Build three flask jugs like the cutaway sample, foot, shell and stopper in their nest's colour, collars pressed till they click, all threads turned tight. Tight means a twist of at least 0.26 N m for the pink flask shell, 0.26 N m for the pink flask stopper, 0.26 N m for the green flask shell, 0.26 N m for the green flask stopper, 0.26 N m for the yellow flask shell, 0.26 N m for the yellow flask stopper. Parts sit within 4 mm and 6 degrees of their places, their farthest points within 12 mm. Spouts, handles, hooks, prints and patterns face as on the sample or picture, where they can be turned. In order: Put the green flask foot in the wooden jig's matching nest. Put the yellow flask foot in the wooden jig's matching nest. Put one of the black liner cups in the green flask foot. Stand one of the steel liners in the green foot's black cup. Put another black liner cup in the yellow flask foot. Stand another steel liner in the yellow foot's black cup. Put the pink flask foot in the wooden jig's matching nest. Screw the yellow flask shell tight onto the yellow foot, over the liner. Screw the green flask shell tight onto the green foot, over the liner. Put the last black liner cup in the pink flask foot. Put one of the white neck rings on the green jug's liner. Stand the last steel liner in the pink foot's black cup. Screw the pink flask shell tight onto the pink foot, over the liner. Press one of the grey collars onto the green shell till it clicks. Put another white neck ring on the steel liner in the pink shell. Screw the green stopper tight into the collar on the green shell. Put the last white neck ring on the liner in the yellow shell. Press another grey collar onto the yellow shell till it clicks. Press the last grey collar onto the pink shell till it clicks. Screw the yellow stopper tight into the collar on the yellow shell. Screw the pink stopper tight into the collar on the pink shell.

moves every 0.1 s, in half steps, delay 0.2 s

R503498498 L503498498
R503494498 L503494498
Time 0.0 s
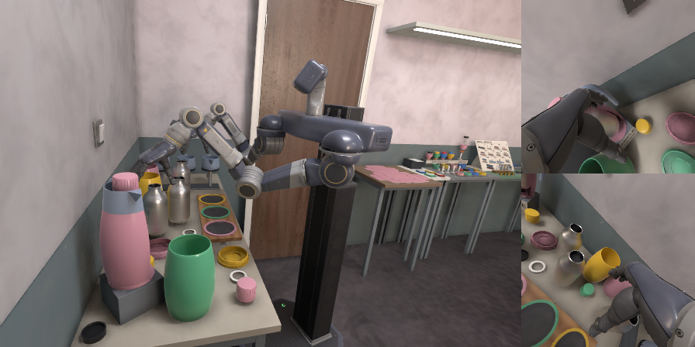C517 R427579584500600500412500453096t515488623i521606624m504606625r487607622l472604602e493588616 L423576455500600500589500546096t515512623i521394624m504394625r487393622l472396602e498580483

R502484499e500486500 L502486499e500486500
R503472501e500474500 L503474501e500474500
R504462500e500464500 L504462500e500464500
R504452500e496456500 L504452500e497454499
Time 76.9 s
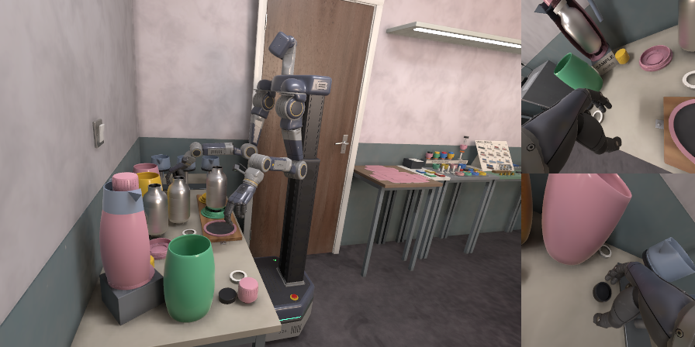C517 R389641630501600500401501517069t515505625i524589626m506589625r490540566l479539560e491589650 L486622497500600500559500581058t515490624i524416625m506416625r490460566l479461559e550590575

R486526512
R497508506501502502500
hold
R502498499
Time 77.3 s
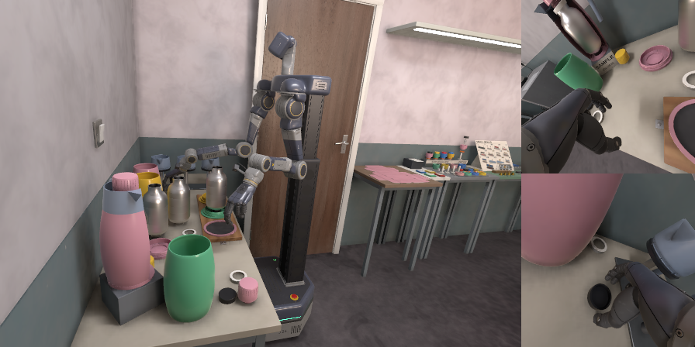C517 R383649635501600499403501525069t515505625i524589626m506589625r490540566l479539560e484586648 L486622497500600500559500581058t515490624i524416625m506416625r490460566l479461559e550590575

hold
hold
R501510502
R501520502501500502500
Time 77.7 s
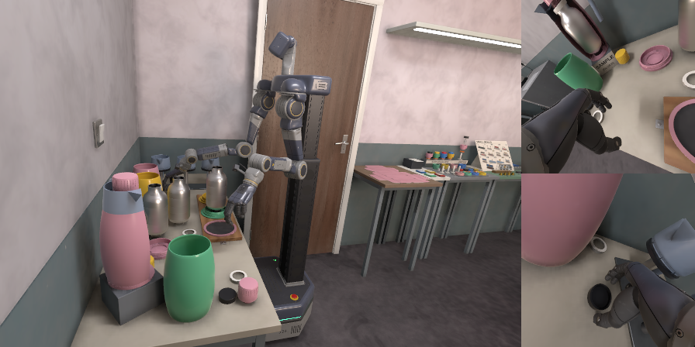C517 R383649635501600500403501526069t515505625i524589626m506589625r490540566l479539560e484586648 L486622497500600500559500581058t515490624i524416625m506416625r490460566l479461559e550590575

R501522502
R501518502
hold
hold
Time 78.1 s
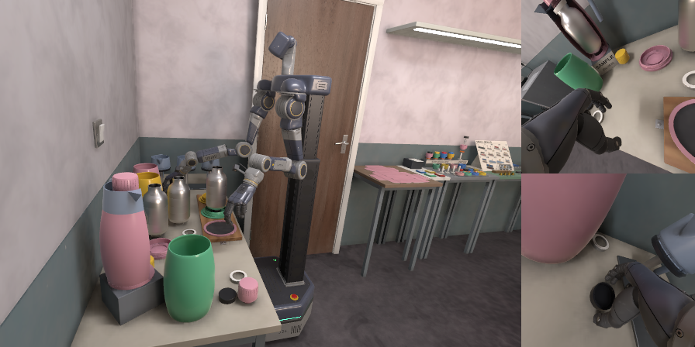C517 R383653635500600500403500526069t515505625i524589626m506589625r490540566l479539560e484586648 L486622497500600500559500581058t515490624i524416625m506416625r490460566l479461559e550590575

R503500501
R503500501t500508500i500493500m500492500
Rt500511500i500489500m500488500
Rt500511500i500489500m500489500
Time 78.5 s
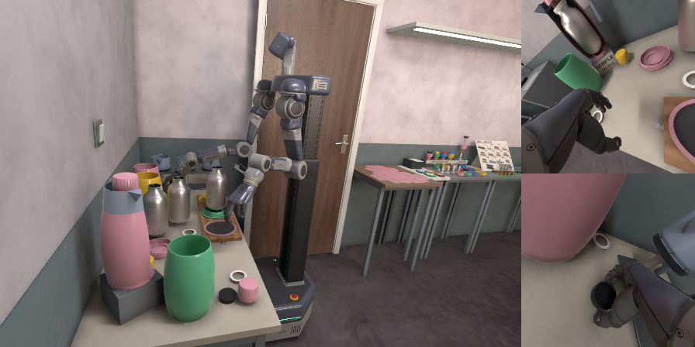C517 R383654635500600500403500526068t515505625i524588626m506588625r490540566l479539560e483586648 L486622497500600500559500581058t515490624i524416625m506416625r490460566l479461559e550590575

Rt500502500i499499500m500498500
Rt500506499i499499499m500498499r500500498l500500498
Rt501511498i499497499m500496498r500500497
Rr500500497l501500497
Rt500511499i500494500m500493499r500500497
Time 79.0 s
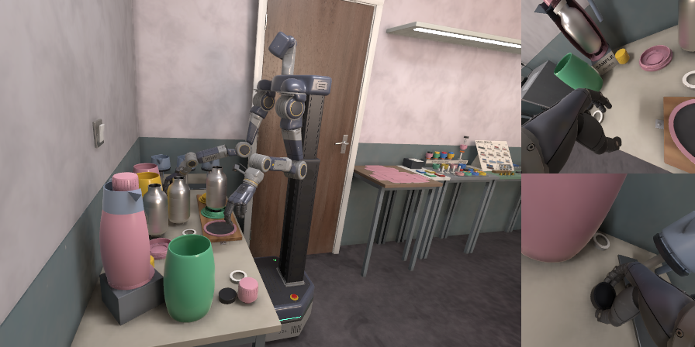C517 R383654635500600500403500526051t515514624i524580625m506579625r490540565l479539559e483586648 L486622497500600500559500581058t515490624i524416625m506416625r490460566l479461559e550590575

Ri500493500r500500497l501500498
Rr500500497l500500498
Rt500512499i499495499r500500497l500500498
R503492501
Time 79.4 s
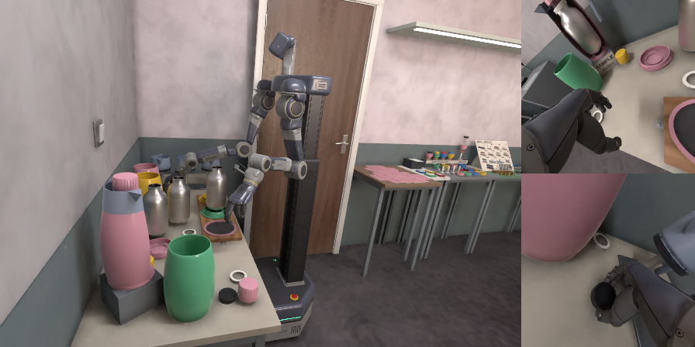C517 R383654635500600500403500526049t515514624i524579626m507579625r490540561l479539556e483586648 L486622497500600500559500581058t515490624i524416625m506416625r490460566l479461559e550590575

R503482501t501512499r500501497l500501498
R504468500
R508452498
R527448492r499501499l500501498
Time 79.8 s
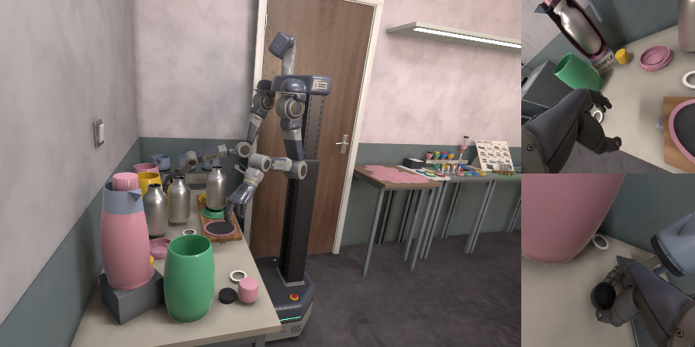C517 R383652635500600500403500526049t515514624i524579625m507578625r491540558l479540553e484586648 L486622497500600500559500581058t515490624i524416625m506416625r490460566l479461559e550590575

R558458486
R582468479
R592474476500498500500i500495500r500501499
R592480476500494500500
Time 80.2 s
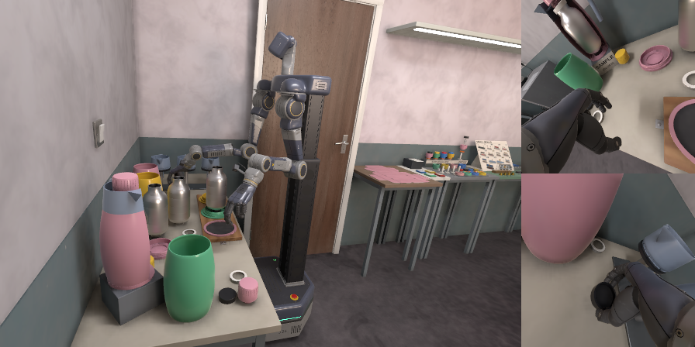C517 R392642632500600500403500526049t515514624i524579625m507578625r490541557l478541551e491589650 L486622497500600500559500581058t515490624i524416625m506416625r490460566l479461559e550590575

R589484475501488497500
R587488476501482497500
R586494477500476500500
R582498479500470500500
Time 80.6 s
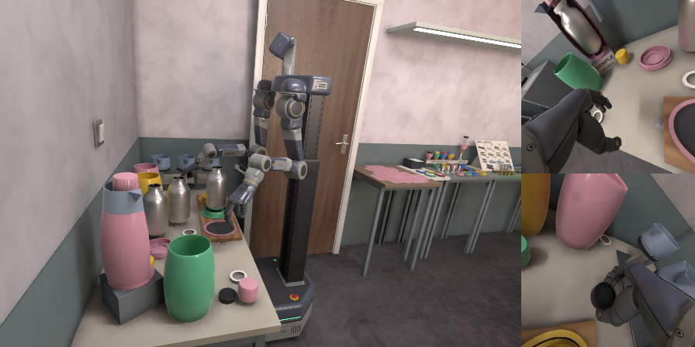C517 R412638626500600500402500519049t515514624i524579625m507579625r490542556l478541551e505592660 L486622497500600500559500581058t515490624i524416625m506416625r490460566l479461559e550590575

R580498478499466498500
R580498478499466498500
R580500478499466498500
R572508480500468500500
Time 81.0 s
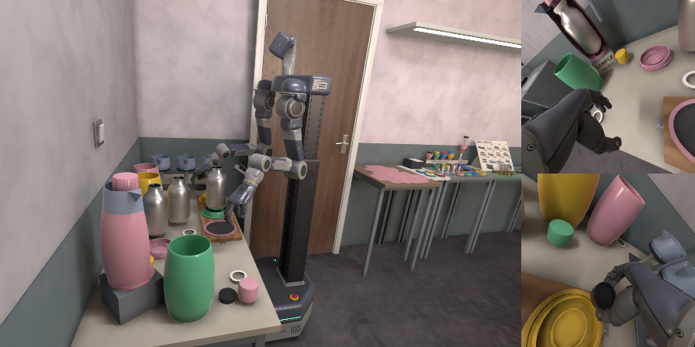C517 R430637621500600500400500496049t515514624i524579625m507579625r490542556l478541551e515592673 L486622497500600500559500581058t515490624i524416625m506416625r490460566l479461559e550590575

R556522485500476500500e509490541
R535530492499486498500
R513532499499494498500
R503524501
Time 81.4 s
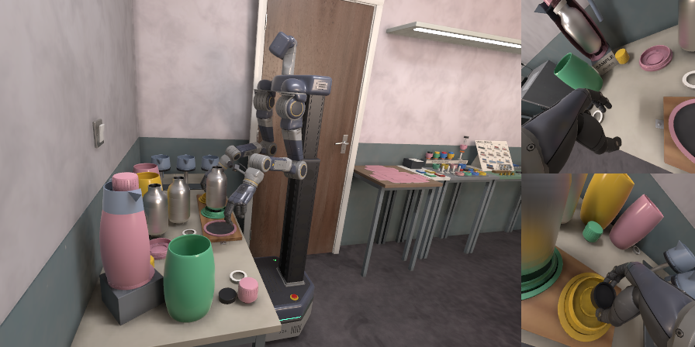C517 R444640617500600500403500475049t515514624i524579625m507579625r490542556l478541551e520589684 L486622497500600500559500581058t515490624i524416625m506416625r490460566l479461559e550590575

R500514500
hold
hold
hold
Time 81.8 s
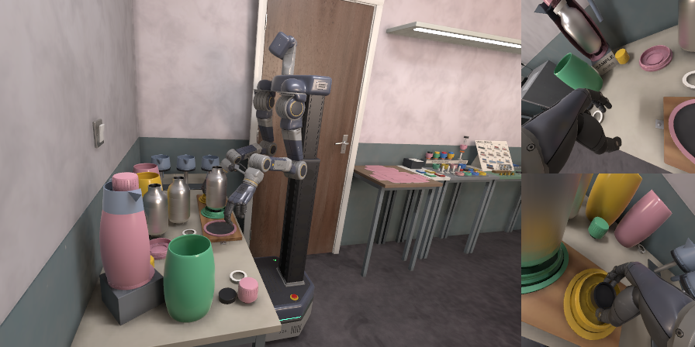C517 R444645617500600500403500474049t515514624i524579625m507579625r490542556l478541551e520589685 L486622497500600500559500581058t515490624i524416625m506416625r490460566l479461559e550590575

R503500501505500502500
R501502502512500505500
R500502500514500504500
R500502500514500504500
R503506501512500505500
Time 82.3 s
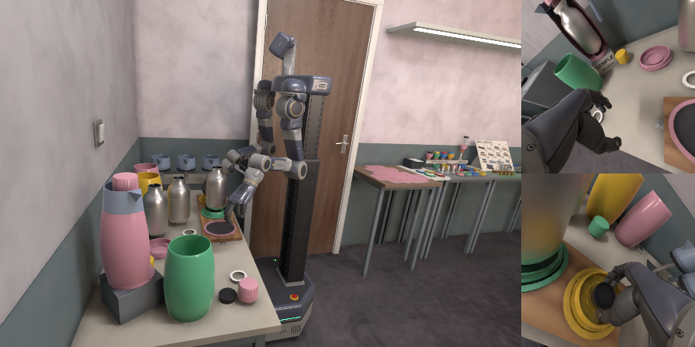C517 R444645617499600504403500474049t515514624i524579625m507579625r490542556l478541551e519589684 L486622497500600500559500581058t515490624i524416625m506416625r490460566l479461559e550590575

R503506498509500504500
R503504494
R505504493497500499500
R503504498491500496500
